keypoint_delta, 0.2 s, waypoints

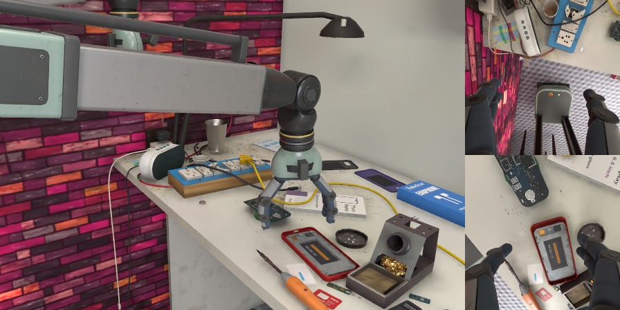R 124 382 729, 7 99 8, 98 -8 16, 104, tips 0 -58 146, 12 63 147, -12 63 147. L -229 201 966, 0 100 0, 68 0 -73, 126, tips 0 75 145, 12 -74 147, -12 -74 147. Camera 440, 0 34 94, 100 -1 0

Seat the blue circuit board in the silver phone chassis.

R487499514497503542526492489t500491499i500504500m500504500 L500500500
